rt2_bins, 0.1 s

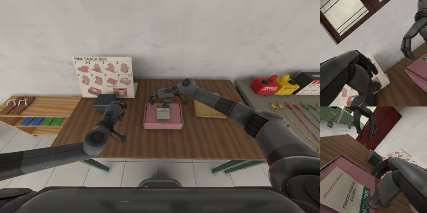R 574 11 889, 4 32 -95, 11 94 32, 60, tips 13 8 123, 27 84 125, 6 85 125, -16 85 121. L 472 199 953, 63 -7 -77, -77 7 -64, 20, tips 16 -28 124, 25 -65 125, 6 -65 124, -14 -65 121. Base. Head 0 52. Camera 122 0 1426, 62 0 -78, 0 -100 0

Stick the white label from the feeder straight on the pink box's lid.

0 127 128 129 130 128 128 76 129 128 128 128 128 128 128 128 128 128 128 128 128 128 128 128 128 128 202 128 128 128 128 128 128 128 128 128 128 128 128 128 128 128 128 128
